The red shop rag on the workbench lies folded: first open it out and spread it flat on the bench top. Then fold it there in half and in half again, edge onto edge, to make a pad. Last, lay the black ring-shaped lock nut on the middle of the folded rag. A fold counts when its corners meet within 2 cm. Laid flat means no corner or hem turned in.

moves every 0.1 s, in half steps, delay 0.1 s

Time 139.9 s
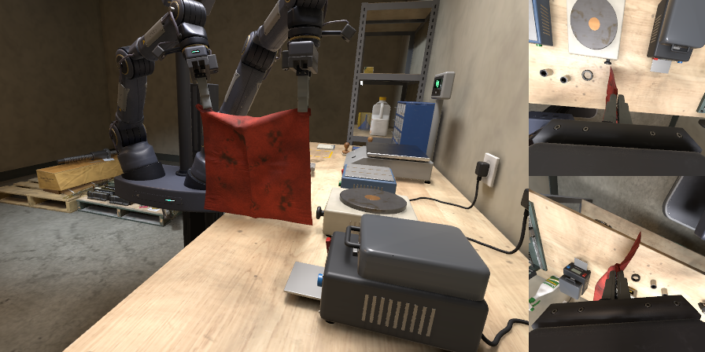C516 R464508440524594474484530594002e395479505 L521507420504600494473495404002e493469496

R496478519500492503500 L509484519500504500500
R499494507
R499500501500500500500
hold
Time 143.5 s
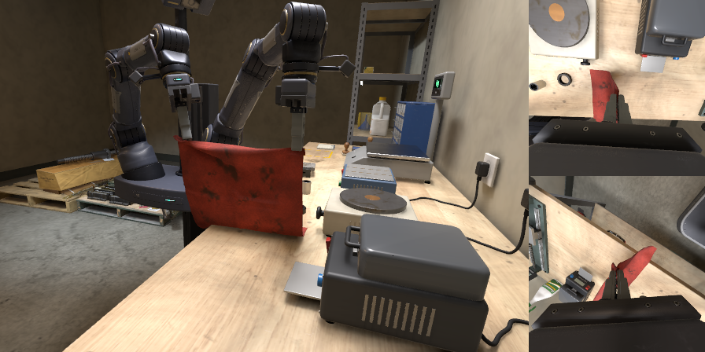C516 R455528419522591466476539589002e390483498 L515528400502600493470494405002e495477480

R475568436487502496500 L478568436486500498500e509530464
R476568437487502499500 L478568436489500498500
R479568437487500499500 L479568437489500498500
R478566436487500499500 L479566437487500496500
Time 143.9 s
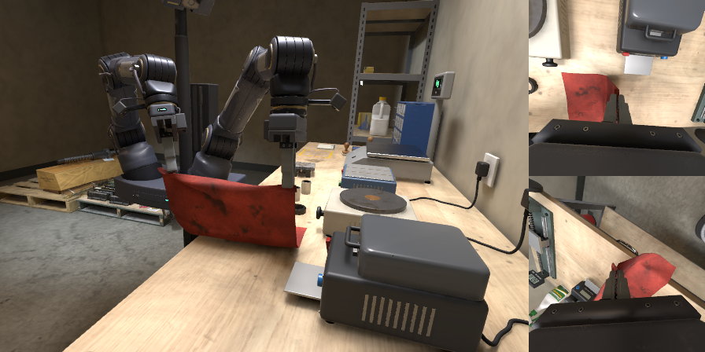C516 R450546403523587457477548585002e388490489 L510545384503599484470485406002e496485470

R478564439487502499500 L478564439487500496500
R478566439489502498500 L478564439489500498500
R476566437487502496500 L479566437489500498500
R476566437486500498500 L479566437487500496500
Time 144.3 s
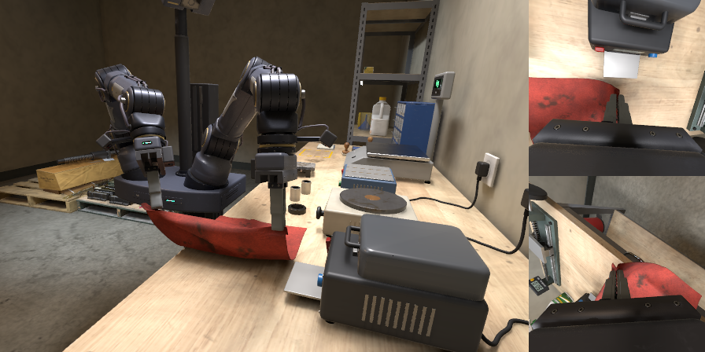C516 R446560389524583449479555581002e388500482 L506560370505597476470478407002e494494460

R478564439487500499500 L478564439487502496500
R479560443489502498500 L479558443489500498500
R482550448490502499500 L482550448491500497500
R484530458 L484530458
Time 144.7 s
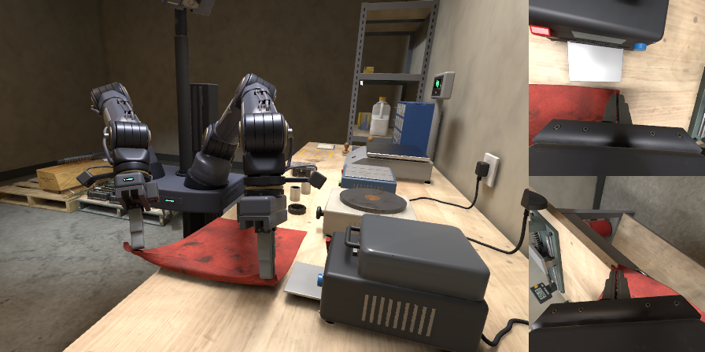C516 R442573377525579443480561576002e388511477 L502573358507595469469473409002e491503453

R488510469497500500500 L486510468
R491498483 L492498485497500500500
R496498496499500499500
L500496503
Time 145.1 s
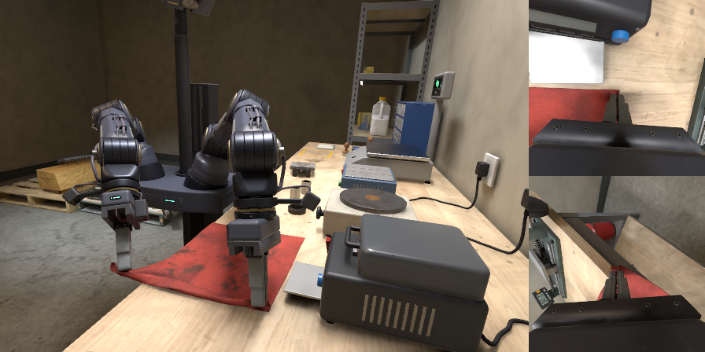C516 R439577369524577441480563575002e390522473 L500577350508594467468470410002e488511448

hold
hold
hold
hold
R497496506
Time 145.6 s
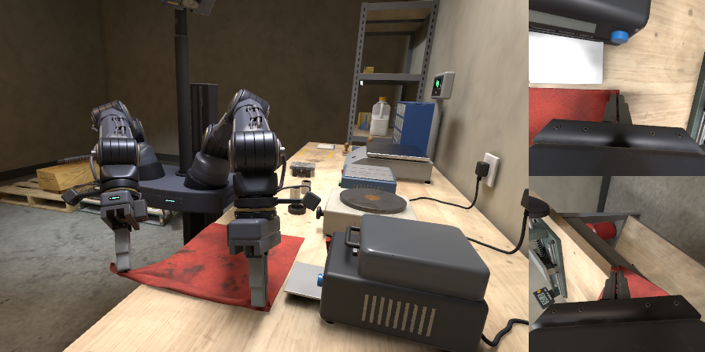C516 R439577369525577441480564575002e389522473 L500577350507594466469470410002e488511448

R499496507
hold
hold
hold
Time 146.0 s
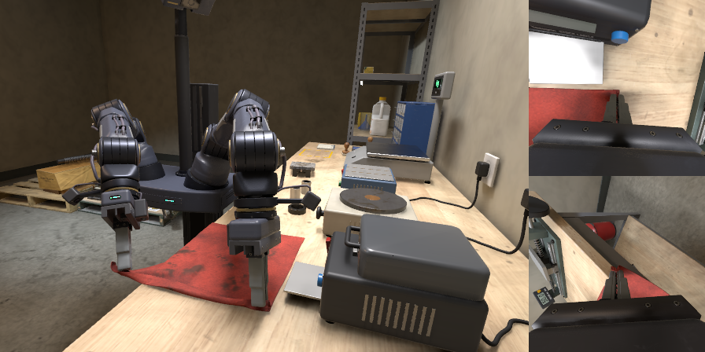C516 R440577369525577441480564575002e389521473 L500577350507594466469470410002e488511448

hold
hold
hold
hold
L497498503500500500520
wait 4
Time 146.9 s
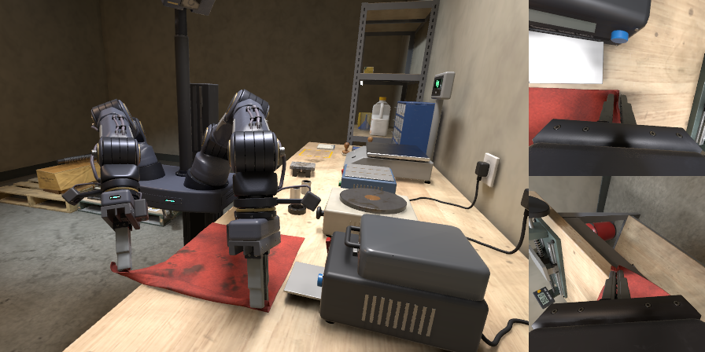C516 R439577369525577441480564575002e389521473 L500577350507594466469470410022e488511447

hold
L500498503497500500500
L500498503491500497500
L500496503484500496500
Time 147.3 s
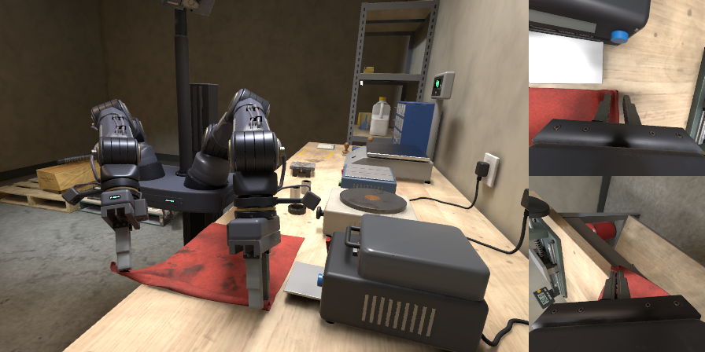C516 R439577369525577441480564575002e389521473 L500577350507593465469469410022e488511448

L500494503480500495500
L499494499480500495500
L497496489486500498500
L494498478490500499500
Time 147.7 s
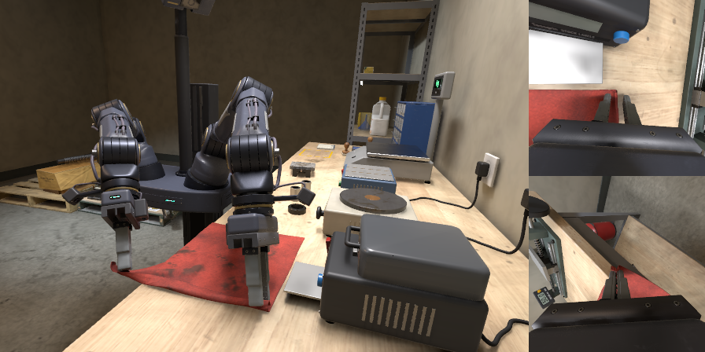C516 R439577369525577441480564575002e389521473 L500576349510587453467458415022e490503452

L493498469
L493496469500500500500
L492494471
L490480488
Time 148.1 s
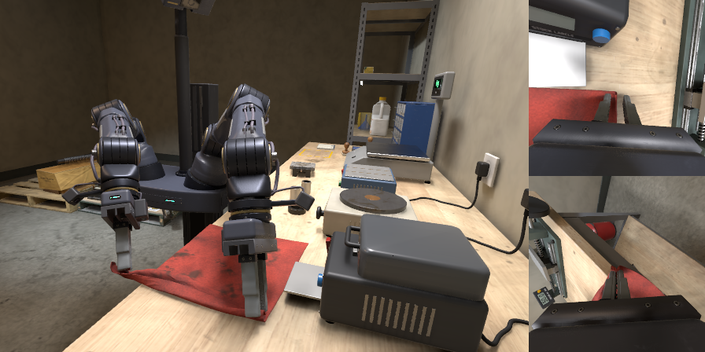C516 R440577369525577441480564575002e389521473 L499576343510587451467457416022e488508449

L491460513
L493448529
L494456527
L494472519
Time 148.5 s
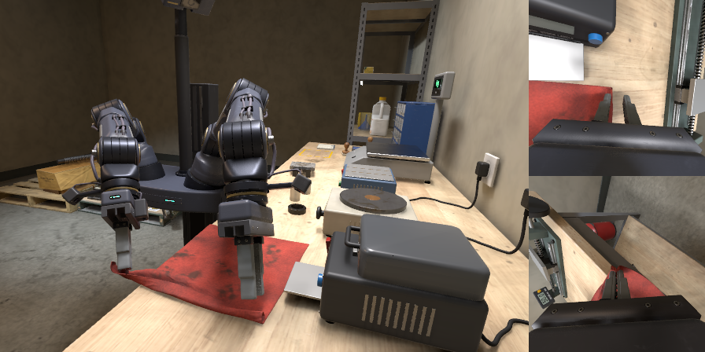C516 R439577369525577441480564575002e389521473 L497567345511587451467456416022e487503452

L496488510
hold
hold
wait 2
L497500506504502496500
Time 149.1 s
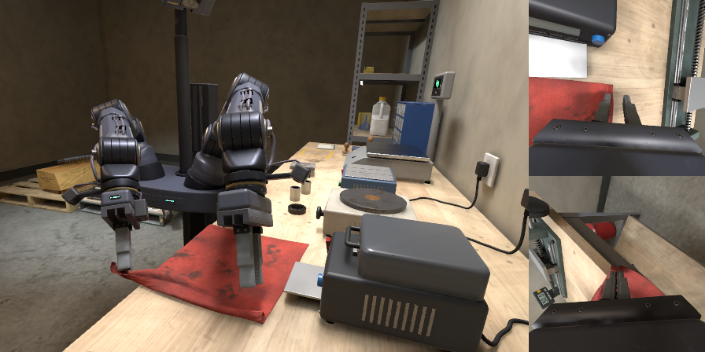C516 R439577369525577441480564575002e389521473 L497566346510587451467457416022e488501452

L496502510508506491497
L492504514512510487500
L492508520515512484500
L491510522518514481500
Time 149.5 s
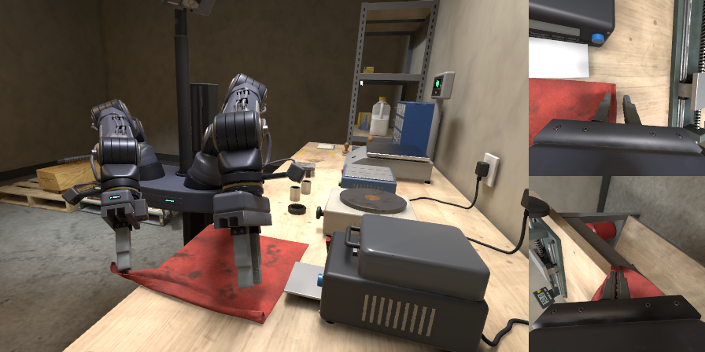C516 R439577369525577441480564575002e389521473 L496567348514589457460465415019e485502451

L491508524519516479495
L491510524520516478500
L490510523519516479500
L491510519518514481500
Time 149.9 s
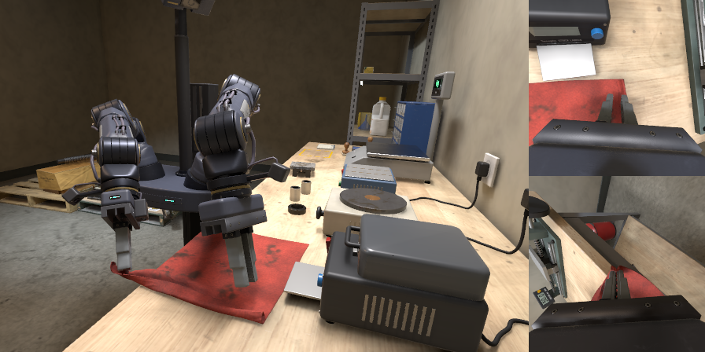C516 R439577369525577441480564575002e389521473 L494570352523591466448482417014e481502450

L492510517515512484500
L495518514510508490500
L496524510504504496500
L499526504
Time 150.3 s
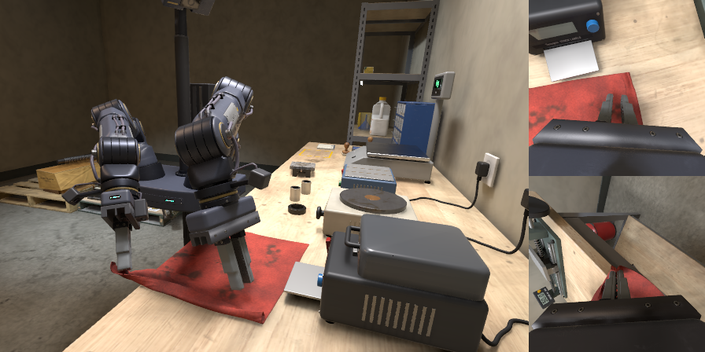C516 R439577369525577441480564575002e389521473 L493573355530592474439498421014e478504448

L499524504
L500512503
hold
L497500503500500500497
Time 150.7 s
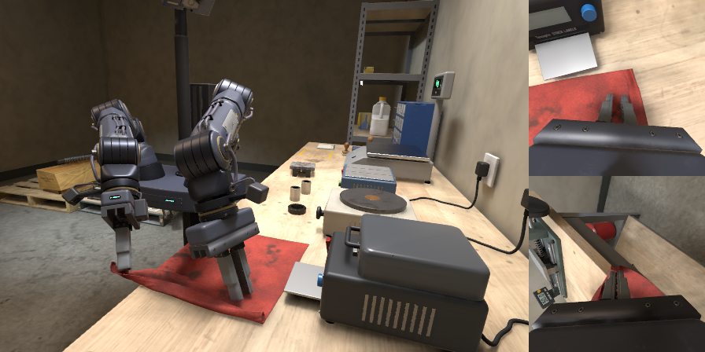C516 R439577369525577441480564575002e389521473 L493578355531592474439498421014e478505447

hold
hold
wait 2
L499500501500500500511
hold
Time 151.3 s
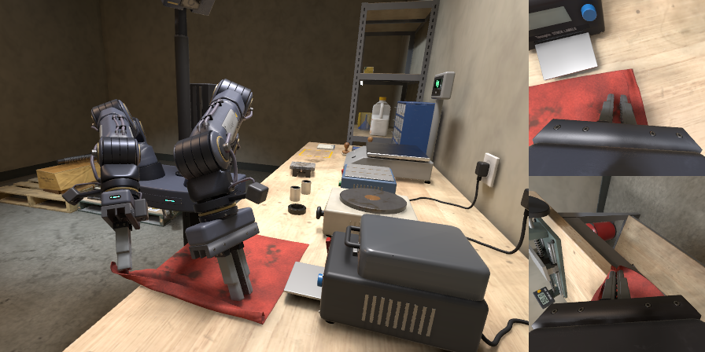C516 R439577369525577441480564575002e389521473 L493578355531592474439499421011e478505447

hold
L499500504
L497500503500500500510
L494500497
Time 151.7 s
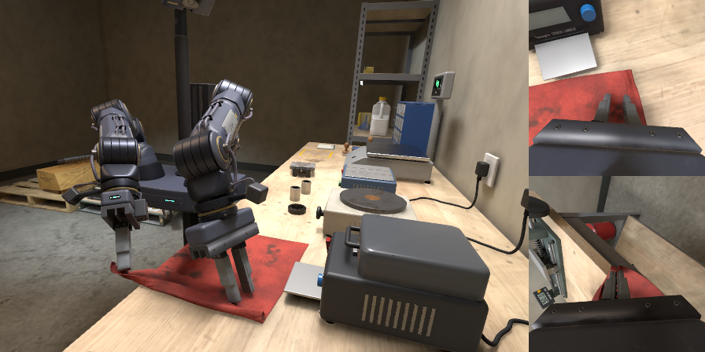C516 R439577369525577441480564575002e389521473 L493578355531592474439499421029e478505447

L491500495500500500510
L490500493
L491500492500500500510
L491500492
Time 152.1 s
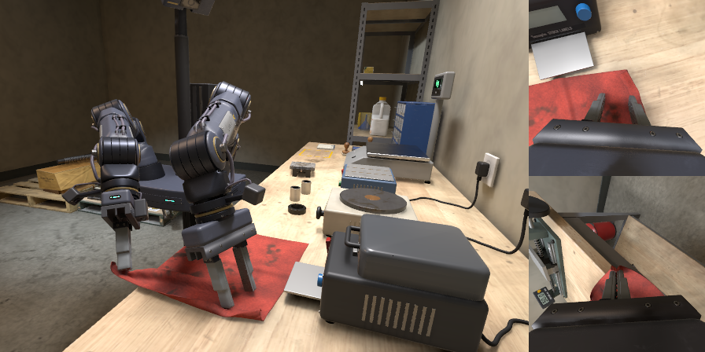C516 R440577369525577441480564575002e389521473 L491578354531592475439499421049e476508445

L491500492500500500510
L490500493
L491500495500500500510
L490500493
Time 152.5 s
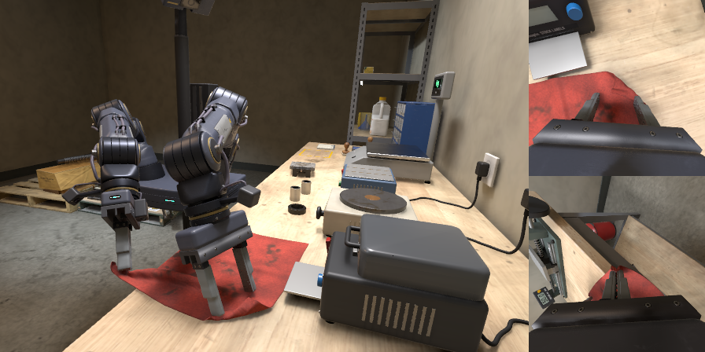C516 R439577369525577441480564575002e389521473 L490578352531592475439499421069e474511444

L491498492497500500510
L490498493
L491500495
L490500493
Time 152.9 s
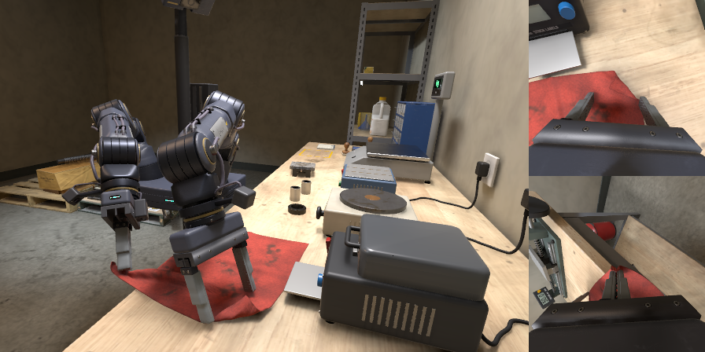C516 R439577369525577441480564575002e389521473 L488578350532591474439499421082e472513442

L491500495
hold
L499492501
L499482504
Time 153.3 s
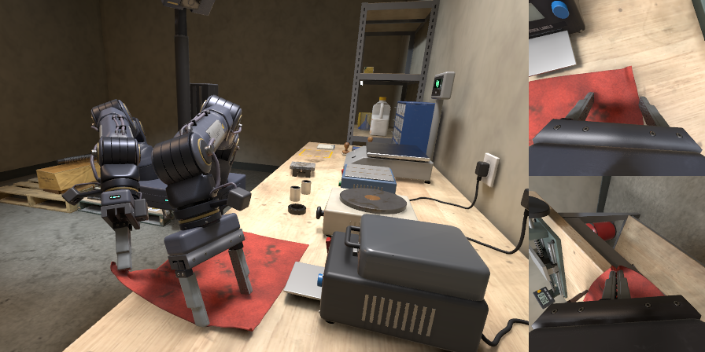C516 R439577369525577441480564575002e389521473 L487578348532591474439499421082e471515442

L498464511
L497444521
L497438527
L495444528
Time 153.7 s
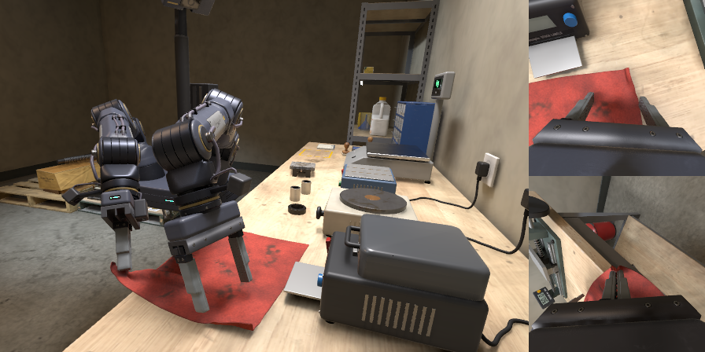C516 R439577369525577441480564575002e389521473 L487569351532591474439499421082e473507445

L495462523
L496480513
hold
hold
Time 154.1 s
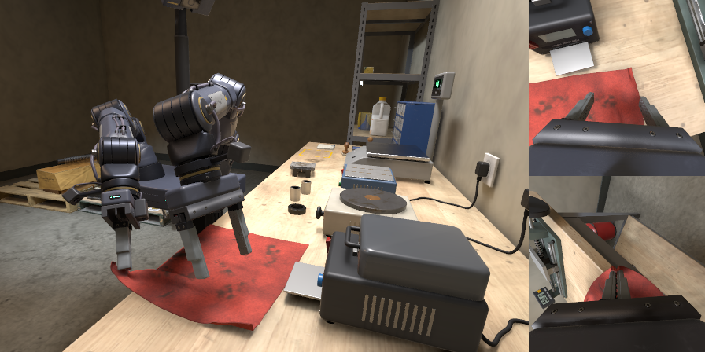C516 R439577369525577441480564575002e389521473 L486563354531591474439499421082e473502448

hold
L507500498498500496476
L517504491494502492460
L522508485491504486460
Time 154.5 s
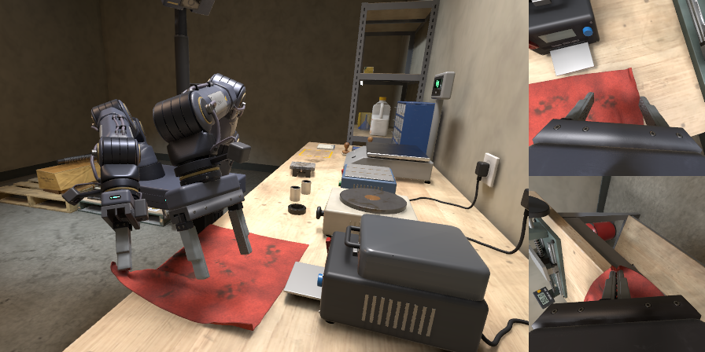C516 R440577369525577441480564575002e389521473 L487563353533591473439499421082e473503447

L528510482490504485460
L530516476490506488500
L537524472490506488460
L536528473490506490460
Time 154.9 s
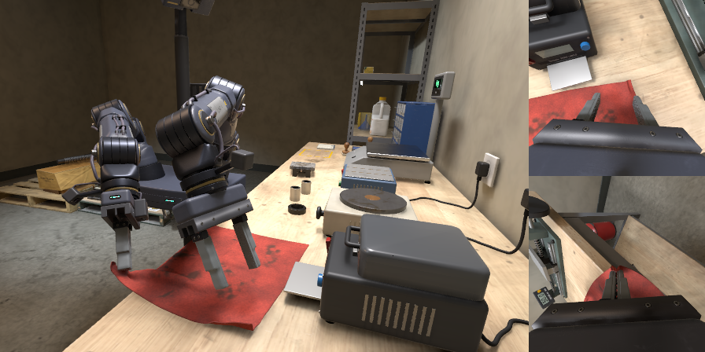C516 R439577369525577441480564575002e389521473 L493566349540585467436500423052e473504447

L530528476491504495500
L519526485496502496500
L508526494
L500526500
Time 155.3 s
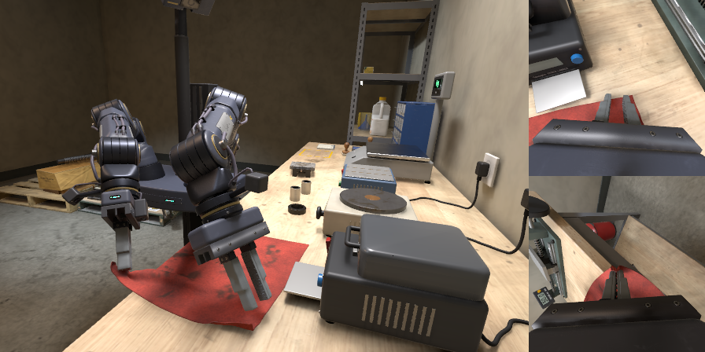C516 R440577369525577441480564575002e389521473 L500573343543581461434499425012e474511444

L500522503
L499512504
hold
hold
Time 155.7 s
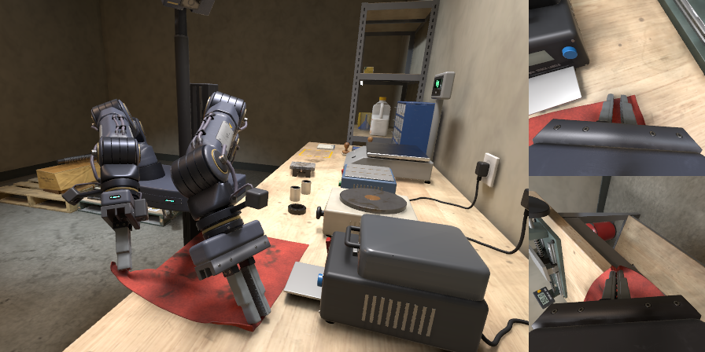C516 R439577369525577441480564575002e389521473 L500577343543581461434499425012e474512443

hold
L499500504500500500506
hold
hold
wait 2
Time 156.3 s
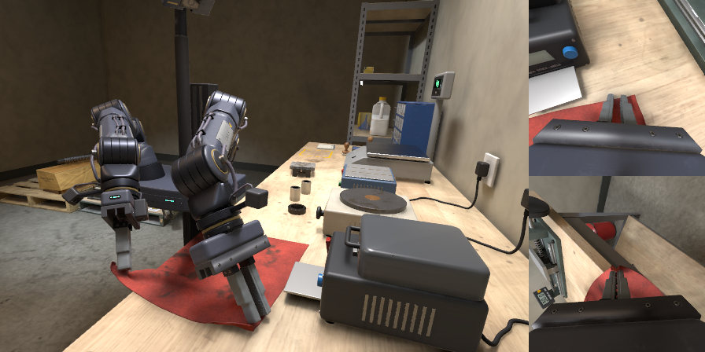C516 R439577369525577441480564575002e389521473 L500577343543581461434499425017e474512443

hold
L497500503500500500506
L496500499
L494500497500500500506
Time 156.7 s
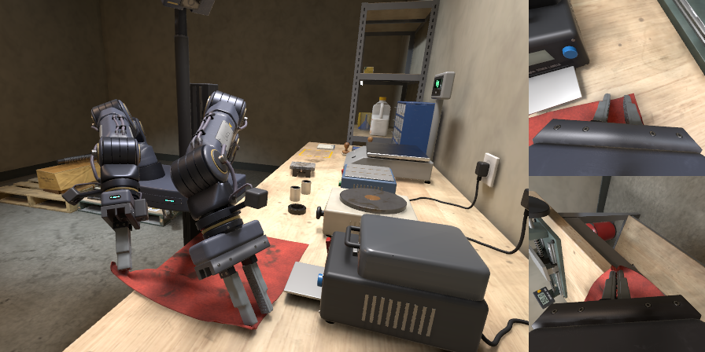C516 R440577369525577441480564575002e389521473 L500577343544581461434499425023e474513443

L493500499
L493500499500500500505
L493500496
L493500496499500501506
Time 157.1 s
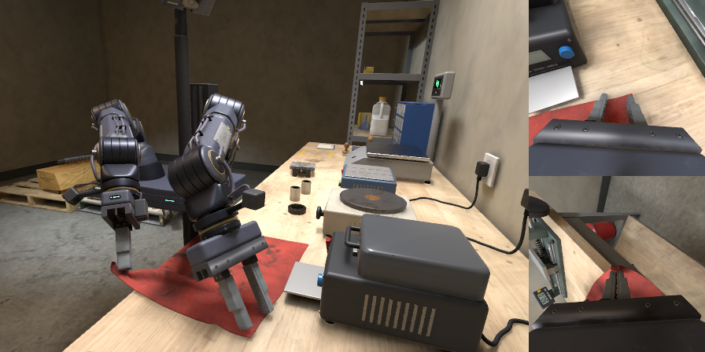C516 R439577369525577441480564575002e389521473 L499577342544581461434499425034e473514442

L491500497
L491500497500500500506
L491500497
L493500499500500500505
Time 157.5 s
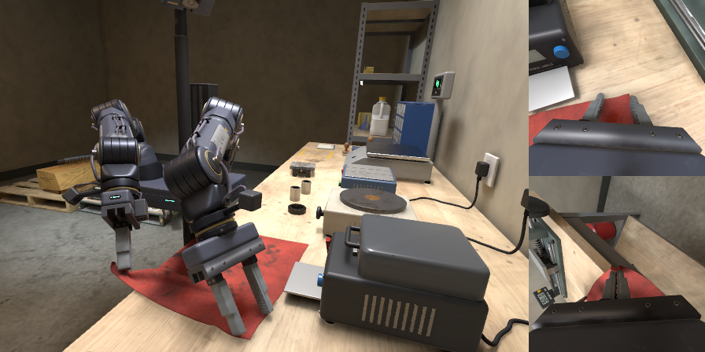C516 R439577369525577441480564575002e389521473 L498577341544581461434499425047e472516442

L491500497
L491500497
L491500497
L493500499
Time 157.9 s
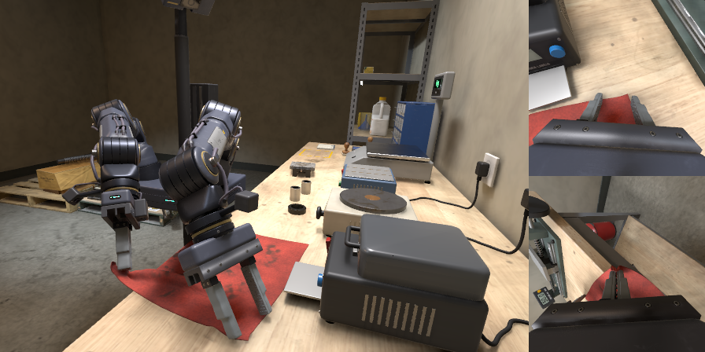C516 R439577369525577441480564575002e389521473 L497577340544581461434500425052e471518441

hold
L497494503
L497482506
L498464511
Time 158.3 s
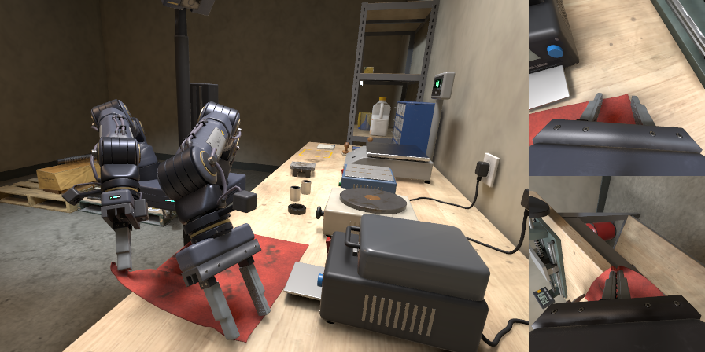C516 R439577369525577441480564575002e389521473 L496577339544581461434500425052e471519440

L497444521499500501500
L497436527
L497442530
L495460523
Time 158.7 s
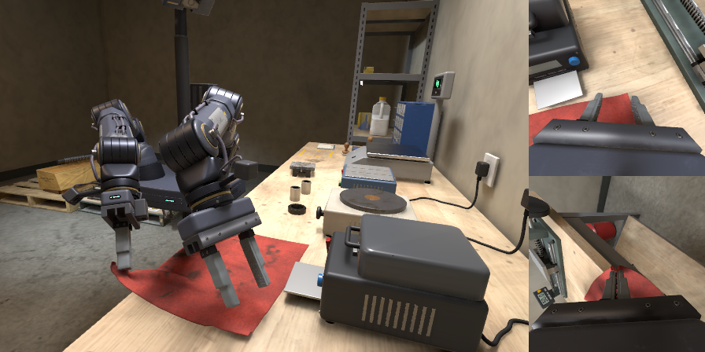C516 R439577369525577441480564575002e389521473 L496566343543581460434499425052e472509444

L496480513
hold
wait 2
R497498503500500500524
hold
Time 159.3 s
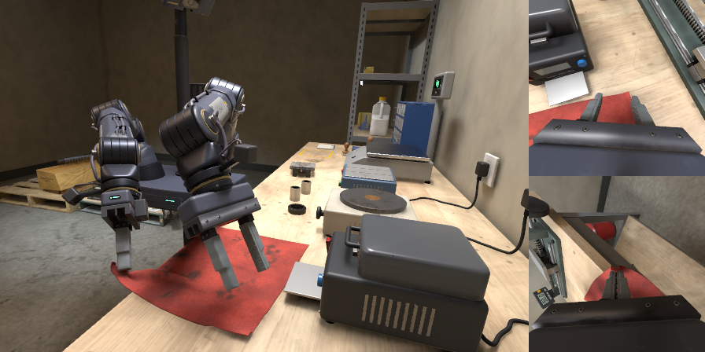C516 R440577369525577441480564575002e389521473 L496563345543581460434499425052e473504447

hold
R499498504
hold
hold
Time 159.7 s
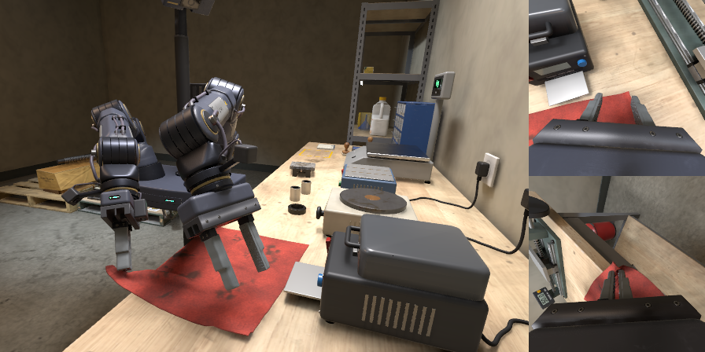C516 R439577369525577441480563575013e389521473 L496563345543581460434499425052e473504447

hold
hold
R496490510 L496496510
R489474520 L494492521
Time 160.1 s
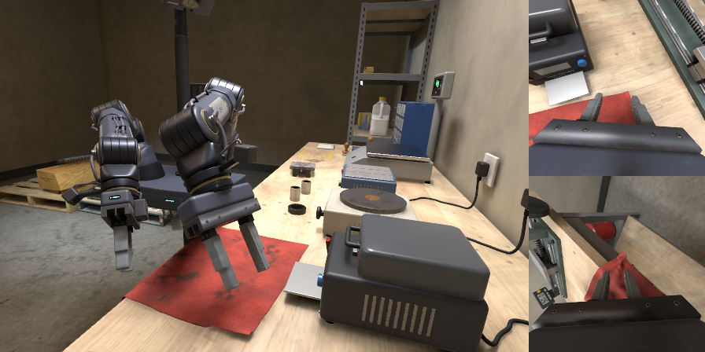C516 R439577369525577441480563575026e389520474 L496563345543581460434499425052e473503447

R484458535501502499500 L490486537501500501504
R482450552507506495500 L486482550505496507500
R485454560512512492500 L485488554509492514512
R490466564519518488500 L484494553512488519500
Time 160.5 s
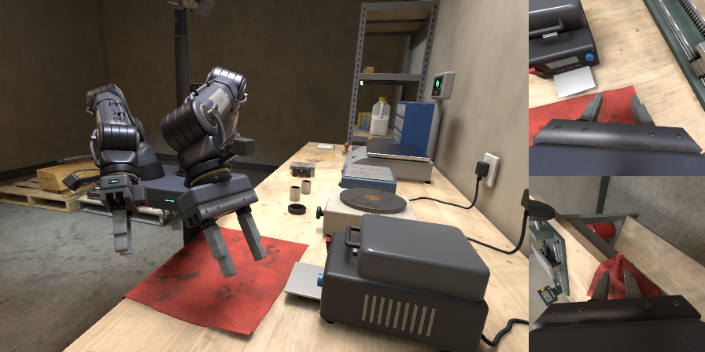C516 R436569377525578443484562577026e384504479 L494560353541583463435498424053e475495453

R494478565525520485503 L482500549515486522512
R495480564526522483500 L482500546516486523500
R495478564526522483500 L483500547517486526508
R495480564525520485500 L485500549517486526500
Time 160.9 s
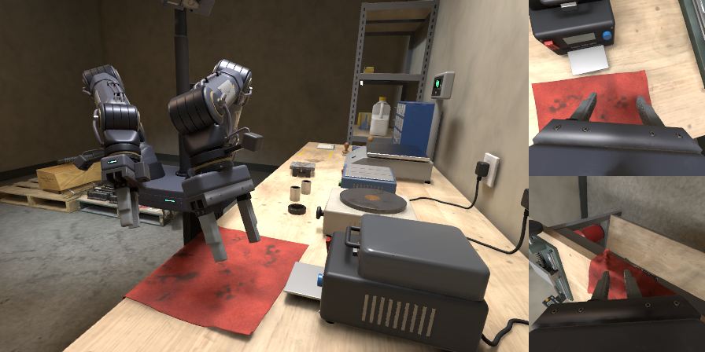C516 R435564391526585453504548588026e380494484 L490561363529593476444497417079e478493455

R495480564525520485500 L483498547516486523509
R495480564525522485500 L483500547516484523500
R494480562525522485500 L482500549515484525507
R495480561525520485500 L485500549515486525500
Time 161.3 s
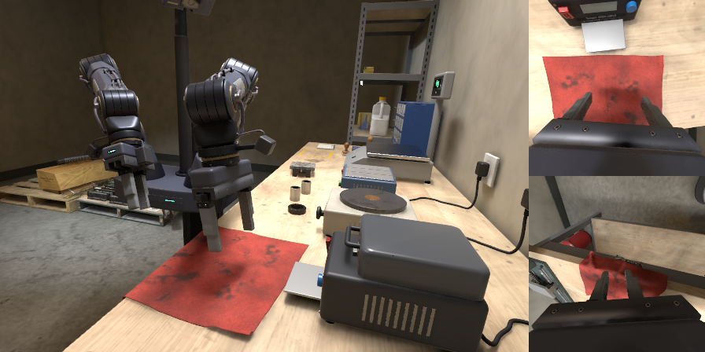C516 R435560404529589465523530593029e375486489 L487561373513599490454498411095e482492457

R495482553522516488500 L486498539514488521504
R496488537517512491500 L491500527509492514500
R497492524508508494500 L492500517506496508500
R498496511503502497500 L496498510
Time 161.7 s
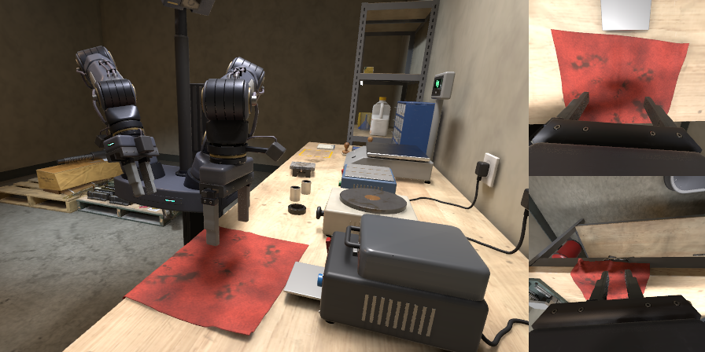C516 R434557413533591474535514593029e372483492 L484561380501600499461499408100e485491459

hold
hold
hold
hold
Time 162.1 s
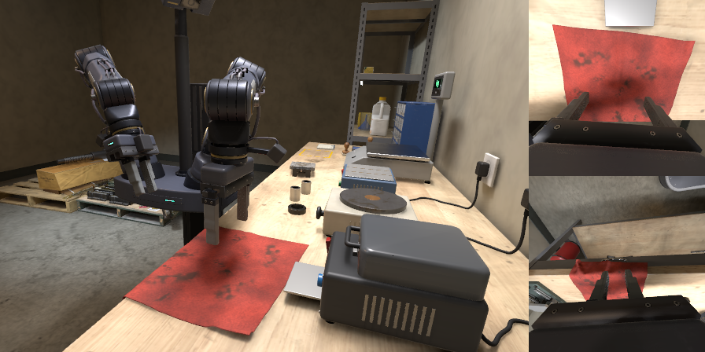C516 R434556414534591474535513593029e371483492 L484561381500600500461500408100e485491458

hold
R499498501
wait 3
L500514503
L500532503e511514494
L503548503
L503552503
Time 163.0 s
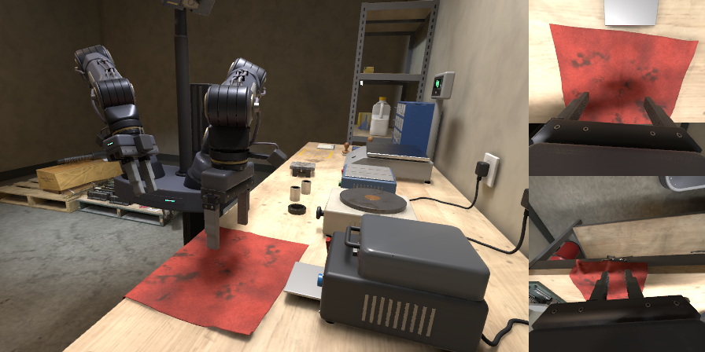C516 R434556414534591474535513593029e372483492 L484566380500600500461500408100e487493458

L502546504
L500538503
L500532503
L502528504
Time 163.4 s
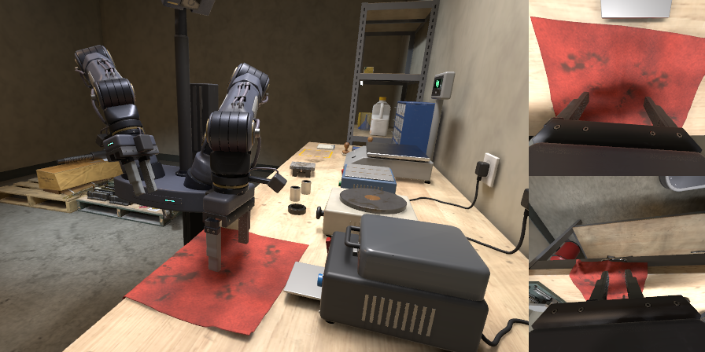C516 R434556414534591474535513593029e371483492 L485576380500600500461500408100e488496456

L512514505500498500500
L523502505500496500500
L531500507500494500500
L534500507500494500500
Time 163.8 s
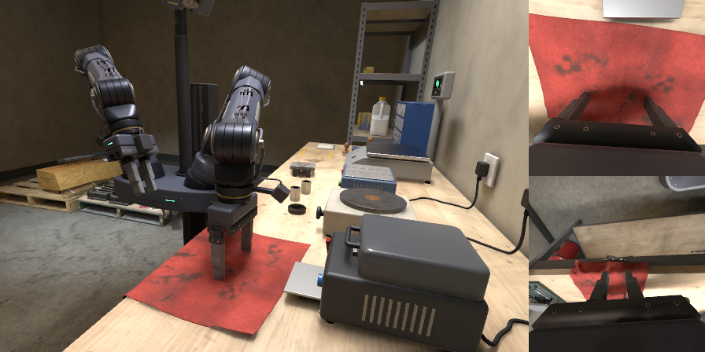C516 R434556414534591474535513593029e372483492 L488579381500600500463500407100e490497456

L536500509500494500500
L534500507
L534500507499496499500
L534500507499494499500
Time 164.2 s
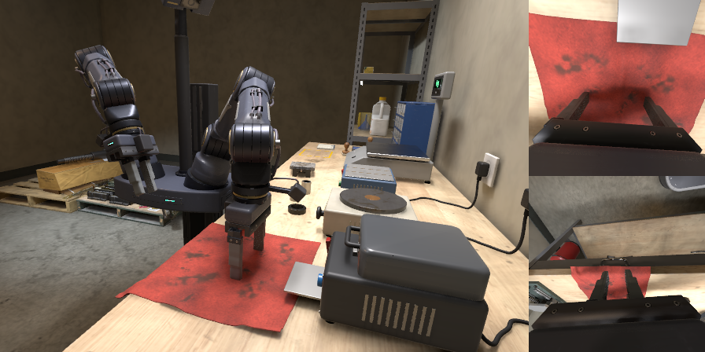C516 R434556414534591474535513593029e372483492 L495579382499600500466500406100e492497457

L531500507500494500500
L529500507500496500500
L517500505
hold
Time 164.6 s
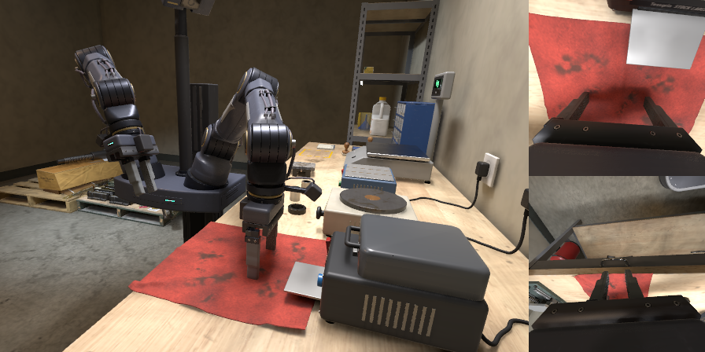C516 R434556414534591474535513593029e372483492 L502579383500600500470500405100e494498458

hold
hold
R512502492 L500490503
R526504481 L500478503500500500490
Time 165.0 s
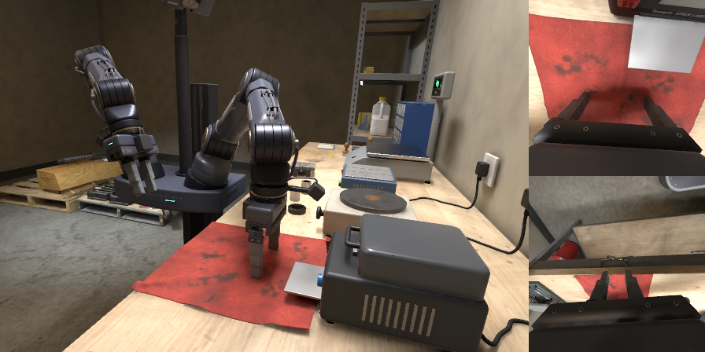C516 R435557413534591474535513593029e372484491 L502578383500600500470500405100e494497458

R541508470501502496500 L503464500500500500491
R554510463501502490500 L504454498500500500464
R561514458499502480500 L510454493
R562514457499504472500 L515456487500500500460
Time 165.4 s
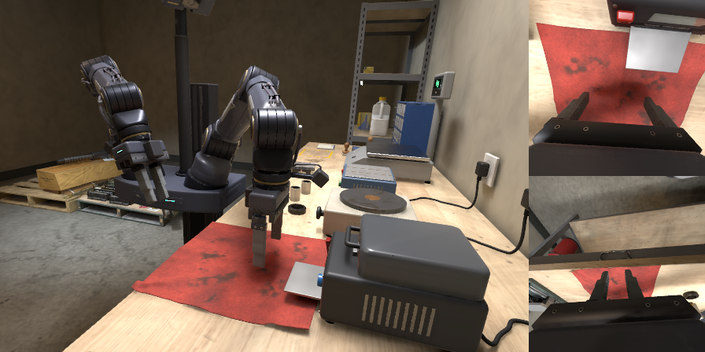C516 R444559406538589475537510592029e378491486 L503571382500600500470500405093e494496459

R558514458500504470500 L516460485500500500460
R557514463500504470500 L517462488500500500460
R546510471499504477500 L514470491500500500460
R530506482498502485500 L508480494500500500460
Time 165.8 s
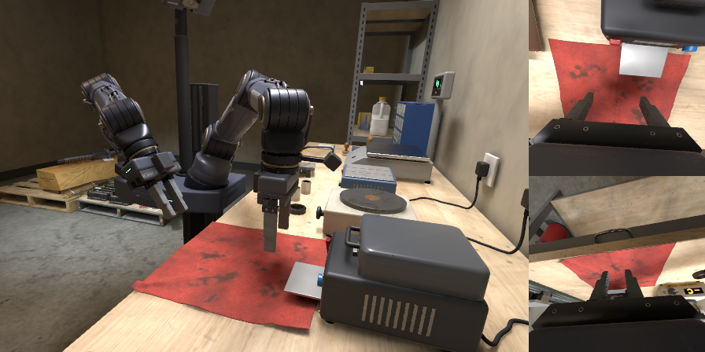C516 R458563396556579474541501591029e383506477 L507563379499600500470500405070e493500456

R514500494500500492500 L504490498499500499460
L500494503
hold
hold
